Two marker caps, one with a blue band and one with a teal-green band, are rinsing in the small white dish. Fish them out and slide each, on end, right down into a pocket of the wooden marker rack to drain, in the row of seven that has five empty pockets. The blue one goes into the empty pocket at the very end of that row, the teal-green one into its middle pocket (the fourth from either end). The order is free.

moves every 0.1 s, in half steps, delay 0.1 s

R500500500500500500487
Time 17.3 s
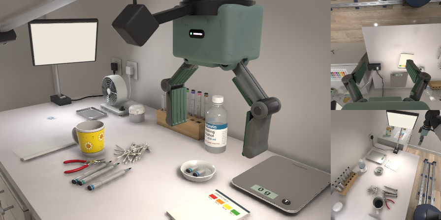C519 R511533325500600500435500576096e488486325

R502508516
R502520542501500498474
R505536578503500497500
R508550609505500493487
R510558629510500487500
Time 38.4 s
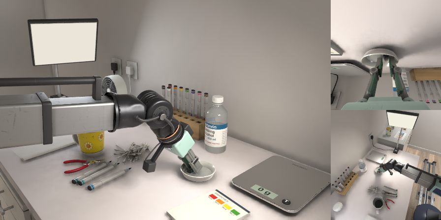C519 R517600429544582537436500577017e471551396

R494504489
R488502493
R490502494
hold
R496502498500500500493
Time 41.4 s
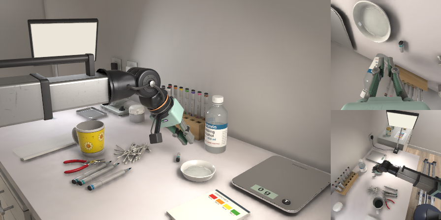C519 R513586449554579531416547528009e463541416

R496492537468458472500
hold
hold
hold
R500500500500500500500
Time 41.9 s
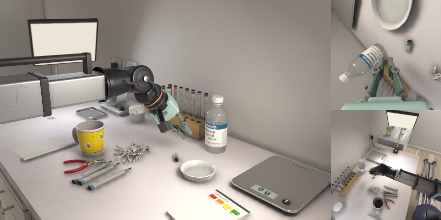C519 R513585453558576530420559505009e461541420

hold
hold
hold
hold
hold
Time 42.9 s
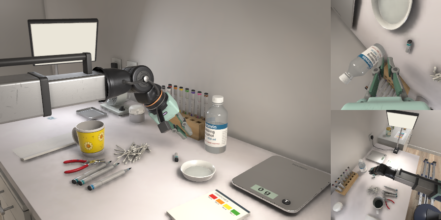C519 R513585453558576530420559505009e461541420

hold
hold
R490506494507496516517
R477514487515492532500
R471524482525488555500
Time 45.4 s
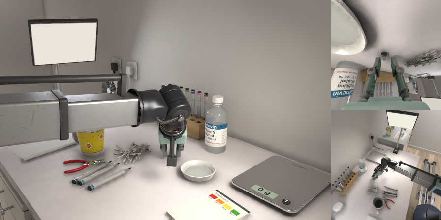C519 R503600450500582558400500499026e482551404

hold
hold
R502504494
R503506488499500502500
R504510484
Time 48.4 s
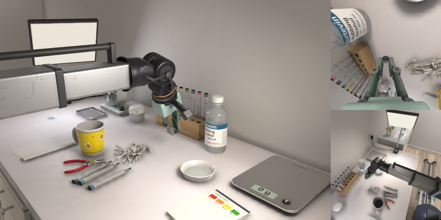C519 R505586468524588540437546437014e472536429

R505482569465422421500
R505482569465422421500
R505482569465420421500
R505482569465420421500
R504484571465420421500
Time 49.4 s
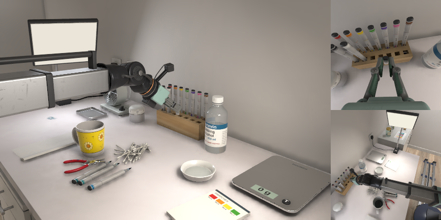C519 R507580499560559554565503424014e457545450

R512516539
hold
hold
R500500500500500500500
hold
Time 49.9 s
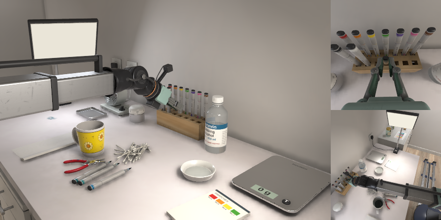C519 R509582504560558555568500426014e458548454

hold
R503504499
R503508499501500503500
R503512497503500503500
R503514499
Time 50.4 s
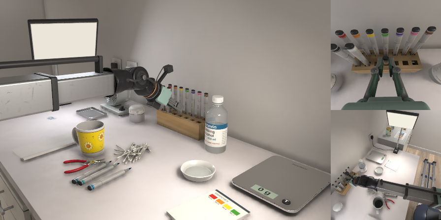C519 R509583504560558555568500426014e459548454

R501514498
R500514500
R500514500
R500514500
R500514500500500500510
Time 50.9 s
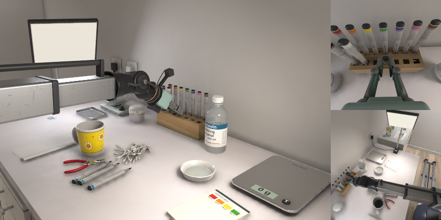C519 R509586504559558556568502426014e459551453

R500510500500500500507
hold
hold
hold
hold
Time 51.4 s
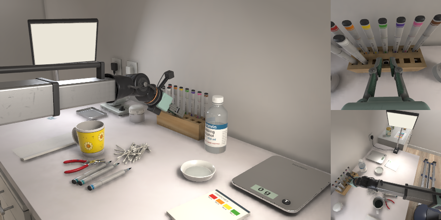C519 R509587504560558556568502426021e459552453

hold
hold
R490484492
R480466481
R460446465
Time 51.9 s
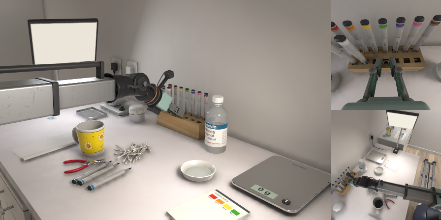C519 R508585503559558556568501426021e458550452

R447436450500500500529
R438436445
R441438444
R450450454
R462462465
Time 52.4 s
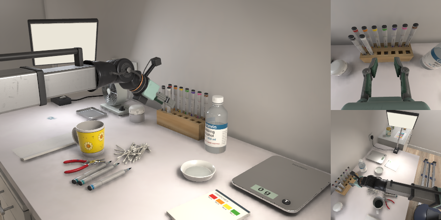C519 R497572492559558556568501426050e447539441

R476478479
hold
R497498497
hold
hold
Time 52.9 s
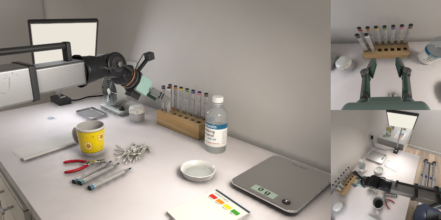C519 R494570490559558556568501426050e444537438

hold
hold
hold
hold
hold
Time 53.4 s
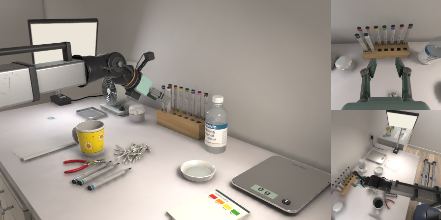C519 R494570490559558556568501426050e444537438

hold
hold
hold
hold
hold
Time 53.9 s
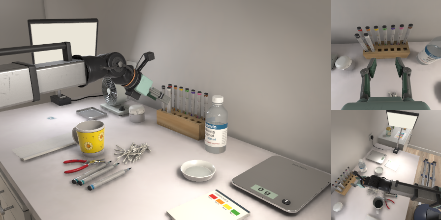C519 R494570490559558556568501426050e444537438

hold
hold
hold
hold
hold
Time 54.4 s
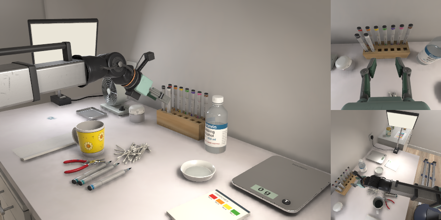C519 R494570490559558556568501426050e444537438

done
